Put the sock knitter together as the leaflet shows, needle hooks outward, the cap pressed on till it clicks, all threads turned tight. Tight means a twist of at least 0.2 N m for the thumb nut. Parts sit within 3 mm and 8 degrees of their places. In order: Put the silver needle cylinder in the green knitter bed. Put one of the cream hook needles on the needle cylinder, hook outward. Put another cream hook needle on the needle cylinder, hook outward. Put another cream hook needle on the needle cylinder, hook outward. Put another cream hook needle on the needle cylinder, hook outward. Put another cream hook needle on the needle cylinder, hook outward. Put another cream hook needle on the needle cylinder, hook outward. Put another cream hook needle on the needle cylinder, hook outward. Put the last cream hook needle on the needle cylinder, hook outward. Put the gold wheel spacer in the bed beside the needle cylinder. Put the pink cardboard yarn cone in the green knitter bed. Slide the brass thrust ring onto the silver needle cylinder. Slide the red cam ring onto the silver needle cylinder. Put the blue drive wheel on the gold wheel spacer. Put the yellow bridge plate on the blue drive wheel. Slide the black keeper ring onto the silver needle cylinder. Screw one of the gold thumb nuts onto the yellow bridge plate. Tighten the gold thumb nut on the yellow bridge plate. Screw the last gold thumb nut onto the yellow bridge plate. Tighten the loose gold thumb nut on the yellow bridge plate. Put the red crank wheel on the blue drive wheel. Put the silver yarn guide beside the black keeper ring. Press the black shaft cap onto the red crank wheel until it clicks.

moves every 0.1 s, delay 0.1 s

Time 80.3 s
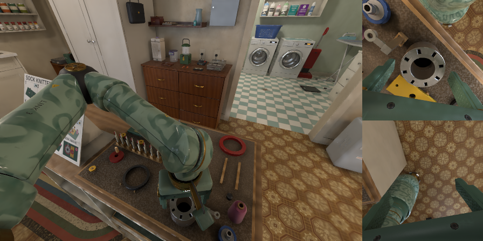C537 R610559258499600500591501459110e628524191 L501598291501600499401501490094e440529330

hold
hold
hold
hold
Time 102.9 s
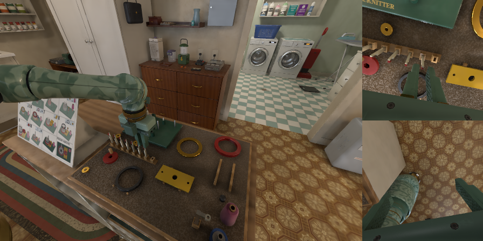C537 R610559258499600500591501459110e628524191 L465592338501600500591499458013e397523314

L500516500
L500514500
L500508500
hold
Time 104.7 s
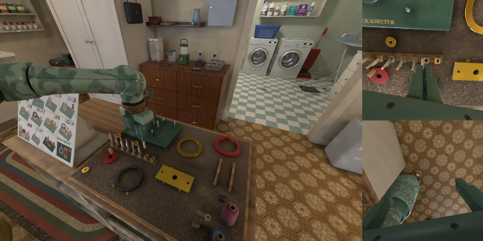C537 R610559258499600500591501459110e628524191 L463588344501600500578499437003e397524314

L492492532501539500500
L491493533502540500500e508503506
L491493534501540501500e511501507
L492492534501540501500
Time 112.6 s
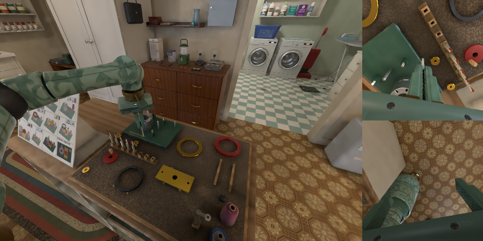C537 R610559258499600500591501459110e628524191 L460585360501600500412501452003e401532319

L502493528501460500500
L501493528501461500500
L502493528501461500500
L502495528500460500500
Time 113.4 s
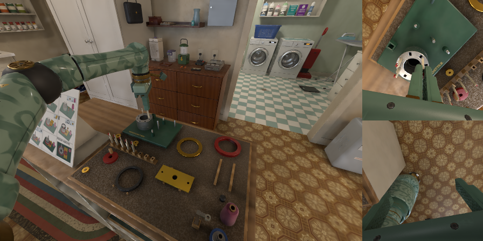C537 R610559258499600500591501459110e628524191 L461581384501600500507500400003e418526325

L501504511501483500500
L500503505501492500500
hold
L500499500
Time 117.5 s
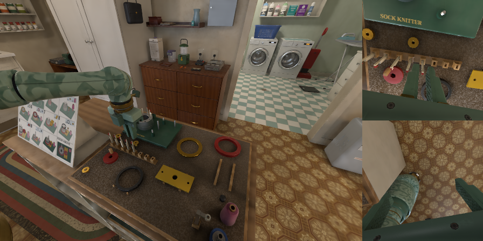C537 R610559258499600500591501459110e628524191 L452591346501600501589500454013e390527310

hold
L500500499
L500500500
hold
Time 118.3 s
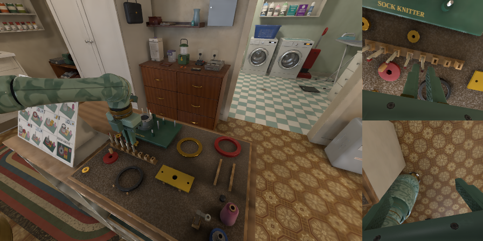C537 R610559258499600500591501459110e628524191 L451595344500600500591499458013e389529308

L500512499
hold
L500501500
hold
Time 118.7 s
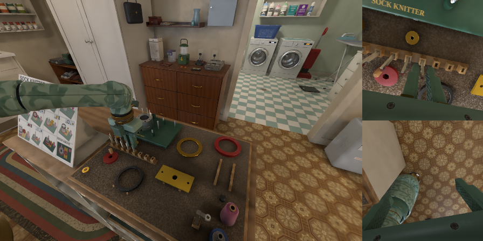C537 R610559258499600500591501459110e628524191 L451599344501600500591499458013e389531309

L499500500500499500486
hold
L500499499
L500499499
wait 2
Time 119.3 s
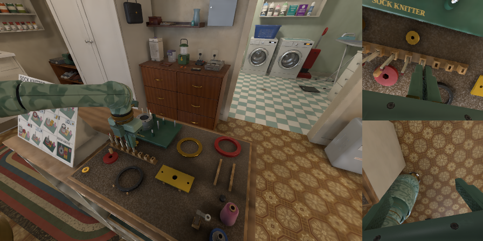C537 R610559258499600500591501459110e628524191 L451599344501600500591499459003e389531309

L500484500e499492498
Re499498499 L500470501500501500500e499488497
L499473505500507500500e501490499
L499483513500514500500
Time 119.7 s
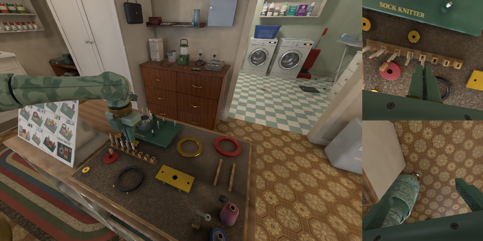C537 R610559258499600500591501459110e628523191 L451591345501600500590499457003e389527308

L498488524500523500500
L497490531500531500500
L496491536501535501500
L496491537501536501500
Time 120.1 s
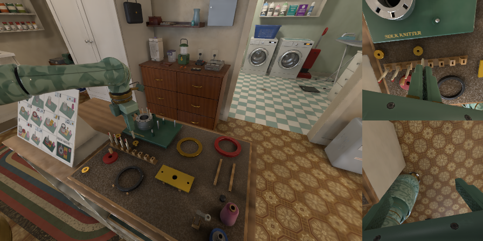C537 R610559258499600500591501459110e628523191 L450586356501600499567499426003e392526311

L496490537501537500500
L496490537501537500500
L496492538501537500500
L496495537501536500500
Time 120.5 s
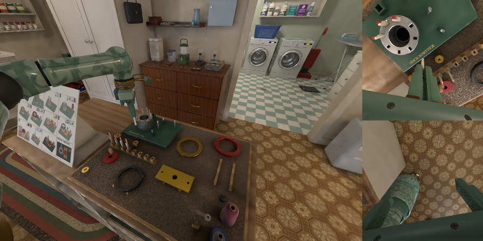C537 R610559258499600500591501459110e628523191 L448581375501600499509499400003e403527319

L496498535502534500500
L496500531502531501500e525502512
Re501503501 L497502523501523501500e521501508
L498503515501514500500e514505506
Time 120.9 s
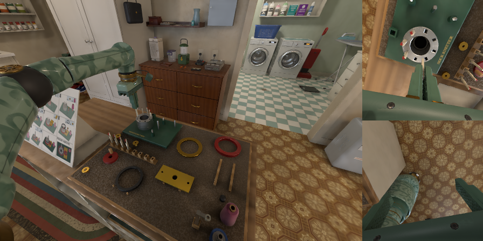C537 R610559258500600500591501459110e628523191 L447581388500600500467500406003e412528323

L499502508501507500500
hold
hold
hold
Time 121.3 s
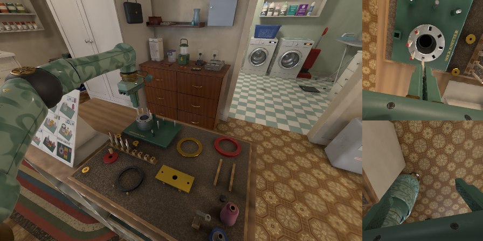C537 R610559258499600500591501459110e628524191 L447582391500600500458500409003e416530325

L500501500
L500503500501501500500
L500505499
L500505499
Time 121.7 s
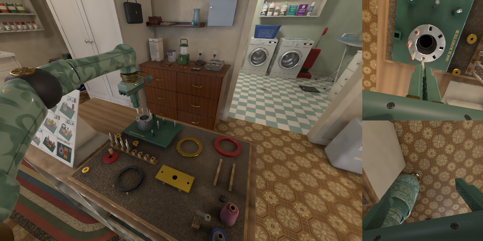C537 R610559258499600500591501459110e628524191 L447583391500600501458501409003e415530325

L500503500
L500501500
hold
hold
L500507499
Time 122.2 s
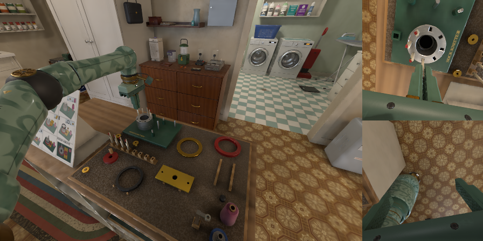C537 R610559258499600500591501459110e628524191 L447584391500600501458501409003e415531325

L500514499
L500516500
L500515500
L499509499
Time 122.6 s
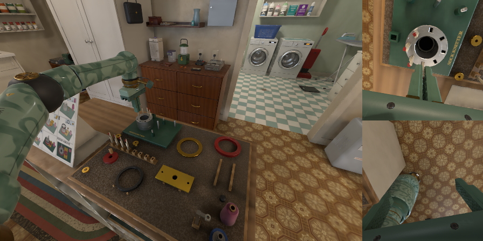C537 R610559258499600500591501459110e628524191 L447590391500600501457501410003e415533325

hold
hold
L500500500
hold
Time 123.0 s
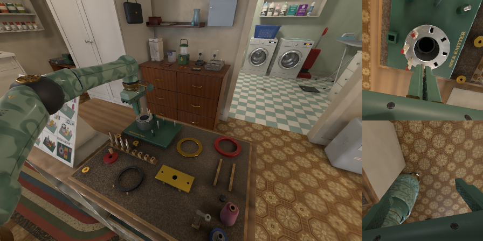C537 R610559258499600500591501459110e628524191 L447592391500600501458501409003e414534325

L500500500500500500510
hold
hold
hold
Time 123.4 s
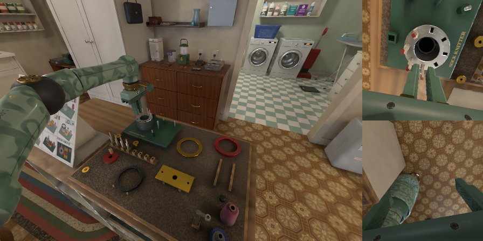C537 R610559258499600500591501459110e628524191 L447592391500600501457501409013e415534325

L500497499
L500484499
L500473498500499500500
L499477494500494500500
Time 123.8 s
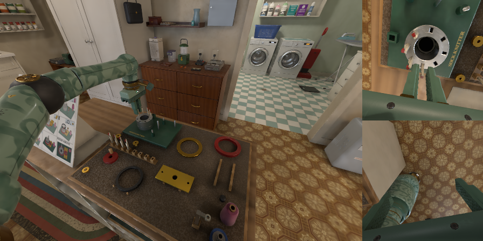C537 R610559258499600500591501459110e628524191 L447589391500600501457501409013e415533325

L499488487500487500500
L498497479500478500500
L498502472499470500500e475492486
L498505466499465499500
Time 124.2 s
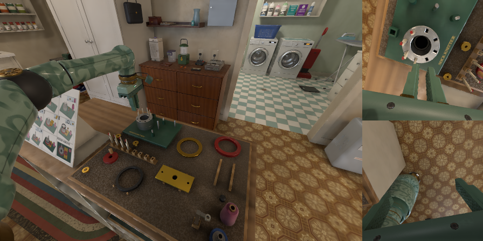C537 R610559258499600500591501459110e628524191 L447583385500600502476502403013e409530322

L498507464499463499500
L498508464499463500500
L498508464499463500500
L498507463499462499500
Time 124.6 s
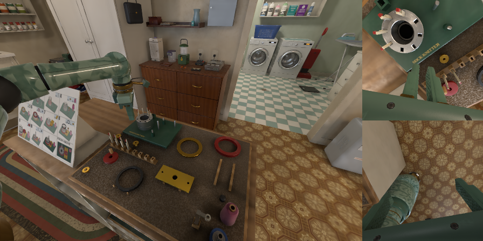C537 R610559258499600500591501459110e628524191 L446586370500600501531501405013e397528315

L497507463499462499500
L498507466499465500500
L498507470499469500500
L499507477499476500500
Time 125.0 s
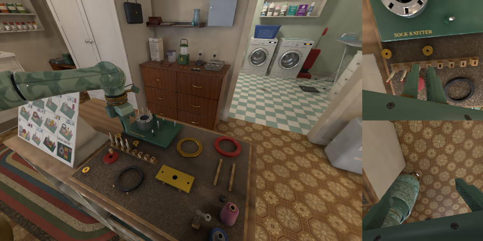C537 R610559258499600500591501459110e628524191 L445589355500600501577501436013e389529308

L499506485499485499500
L499504492499493500500
L500501498499498500500
hold
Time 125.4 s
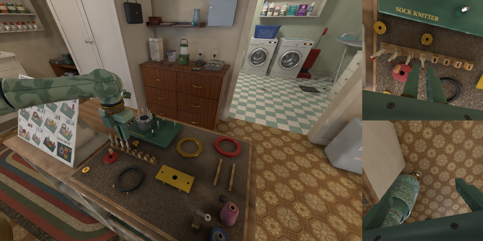C537 R610559258499600500591501459110e628524191 L444592347500600500591500458013e385531305

hold
L500507499
L500514499500499500500
L499516500
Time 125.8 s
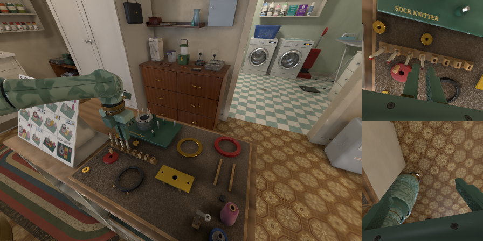C537 R610559258499600500591501459110e628524191 L445593348501600500591499458013e385531306

L499514500
L500508499
hold
L500500500
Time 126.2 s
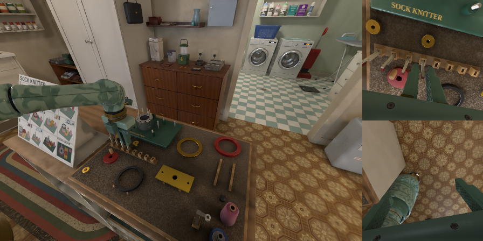C537 R610559258499600500591501459110e628524191 L445599348500600500591499459013e386533306

L500500500501500500486
hold
hold
hold
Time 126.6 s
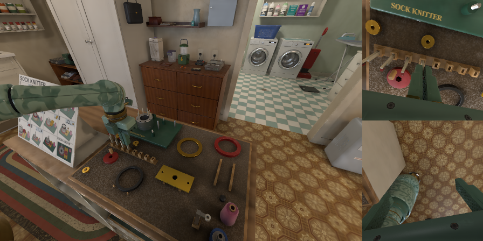C537 R610559258499600500591501459110e628524191 L445599348500600501591500459003e386533306

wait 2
L499484499e499493499
L500470501500501500500
L500472507499505500500
L501482516499510500500
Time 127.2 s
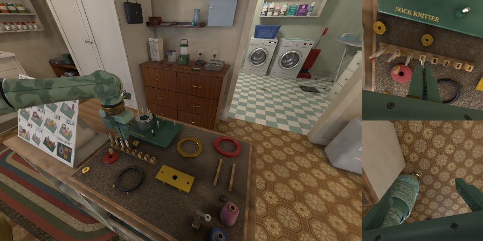C537 R610559258499600500591501459110e628524191 L445591348501600501590500457003e385530305

L502487529500518500500
L502488539501525500500
L502487544501528500500
L503486547501529500500
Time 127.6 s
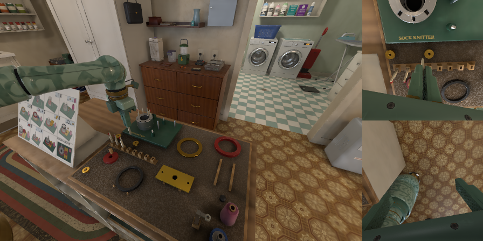C537 R610559258499600500591501459110e628524191 L445584365501600499569499428003e394527313

L503489545501527500500
L502492540502525500500
L501498529502518500500
L500502519501512501500
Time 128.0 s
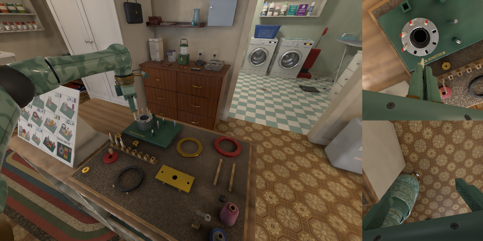C537 R610559258499600500591501459110e628524191 L447581381501600500541499409003e405526320

L500503509501506501500
hold
hold
hold
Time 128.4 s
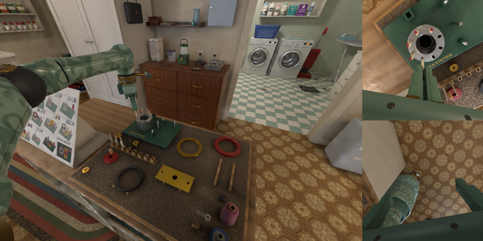C537 R610559258499600500591501459110e628524191 L447582385500600500534500406003e409528322

L500501500e501496500
L500502500
L500504500
L499505500501501500500
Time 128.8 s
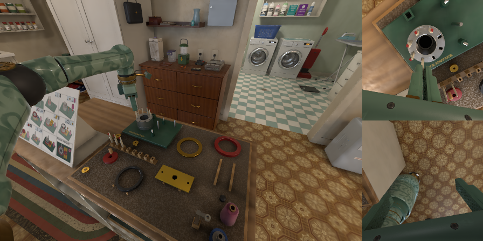C537 R610559258499600500591501459110e628524191 L447583385500600500534500406003e409526322

L499504500
L500501499500500499500
hold
hold
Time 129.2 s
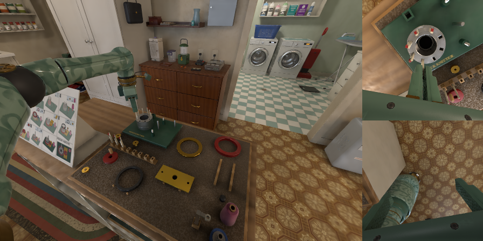C537 R610559258499600500591501459110e628524191 L447584385501600501533500406003e409527322

L500507500
L500514500
L500517500
L500515499
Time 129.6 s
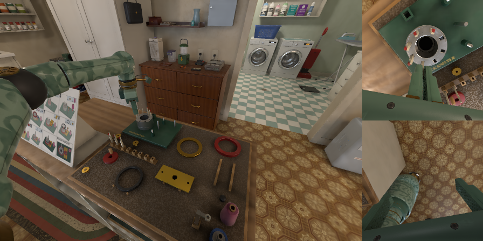C537 R610559258499600500591501459110e628524191 L447588385501600501533500406003e409529322

L500509499
hold
hold
L500500500500500500510
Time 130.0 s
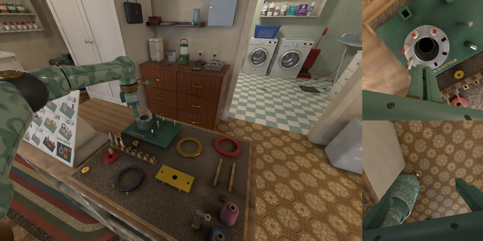C537 R610559258499600500591501459110e628524191 L447592385501600501533500406003e408531322

hold
hold
hold
L500491499
L500478499
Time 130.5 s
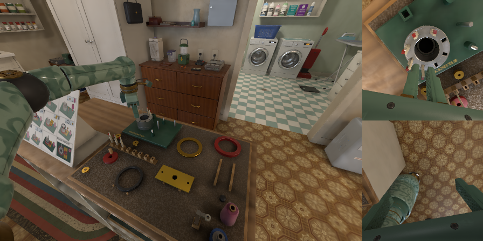C537 R610559258499600500591501459110e628524191 L447591385501600501533500406013e408530322

L499474496500497500500
L497483489500493500500
L494494479500487500500
L491501469499479500500
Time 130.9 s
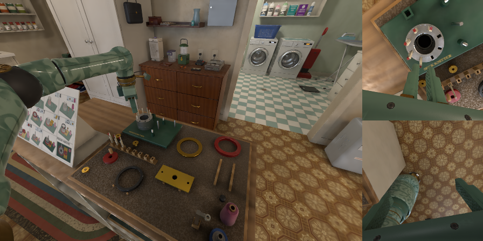C537 R610559258499600500591501459110e628524191 L446583382501600501538501408013e406527321

L489507461499473500500
L488511455499470500500
L488513456499471500500
L489513459499473500500
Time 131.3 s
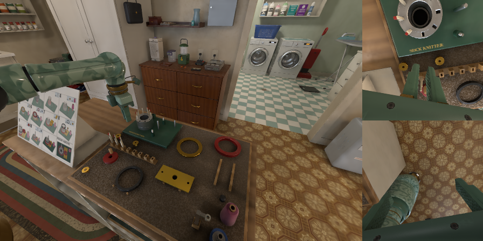C537 R610559258499600500591501459110e628524191 L442586366501600501570500429013e392528312

L491511467499478500500
L494510477499485500500
L497506487499491500500
L498503495
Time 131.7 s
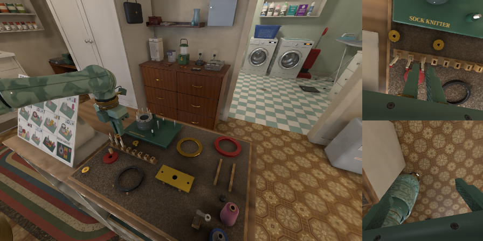C537 R610559258499600500591501459110e628524191 L438591351500600501590500457013e383532303

hold
hold
L500499499
L500503499
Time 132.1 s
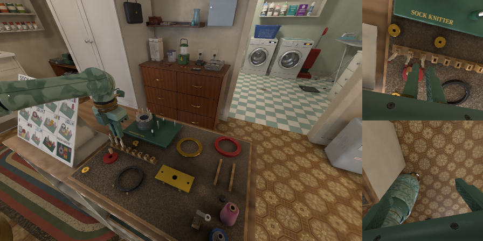C537 R610559258499600500591501459110e628524191 L438592351500600501591500458013e383532303

L500510500
L500515500
L500516500e500500501
L500512499
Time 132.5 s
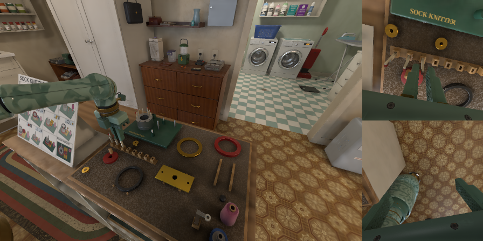C537 R610559258499600500591501459110e628524191 L438597351500600500591500458013e383533303

hold
L499501499
hold
L500499500500500500486
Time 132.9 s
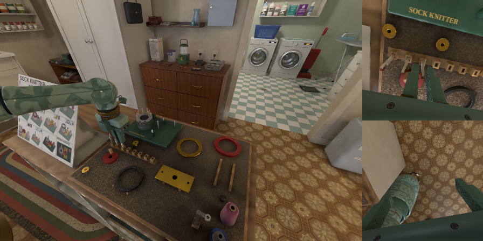C537 R610559258499600500591501459110e628524191 L438599351500600501591500458013e383533303

hold
hold
hold
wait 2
L500484499
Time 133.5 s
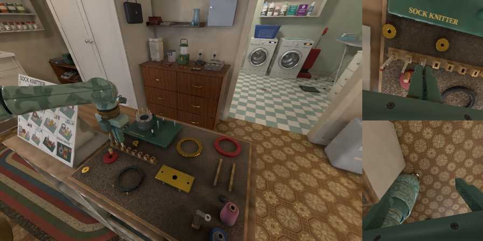C537 R610559258499600500591501459110e628524191 L438599351500600500591500458003e383533303

L500471500500499500500
L503473504500493500500
L508483510499486500500
L513489517499477500500
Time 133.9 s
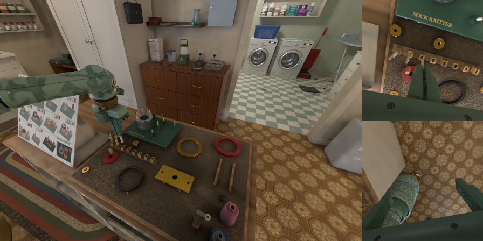C537 R610559258499600500591501459110e628524191 L439589352501600501594500465003e383531303

L516490523500470500500
L518490525501466500500e525482518
L520491526501464500500
L520490527501463500500
